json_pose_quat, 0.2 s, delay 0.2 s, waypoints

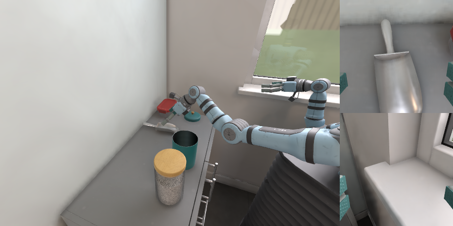R 527 -171 227, 93 20 -30, 21 -98 0, 120. L 633 428 89, 47 44 -77, 69 -72 0, 120. Camera -19 711 542, 78 -36 -51, -41 -91 1
{"right": {"position": [0.527, -0.171, 0.227], "rotation": [0.063, -0.801, -0.086, -0.589], "gripper": 0.120}, "left": {"position": [0.633, 0.428, 0.089], "rotation": [0.127, -0.872, -0.349, -0.318], "gripper": 0.120}}

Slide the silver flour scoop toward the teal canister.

{"right": {"position": [0.527, -0.171, 0.226], "rotation": [0.062, -0.804, -0.086, -0.585]}, "left": {"position": [0.633, 0.425, 0.088], "rotation": [0.126, -0.874, -0.348, -0.316], "gripper": 0.065}}
